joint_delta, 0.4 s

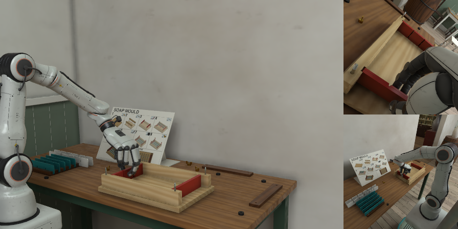R joints 3 2 122 -65 73 90, 494 -163 65, -1 -2 -100, 0 -100 2, 22, tips 21 45 177, 34 88 178, 9 88 178, -14 57 84, -31 58 77. Torso joints 400. Base. Camera -674 -1200 558, 81 56 -16, 56 -83 -2

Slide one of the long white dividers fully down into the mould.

R498483482501533463497t500503500i500497500m500496500r500500510l501497508 B500500500
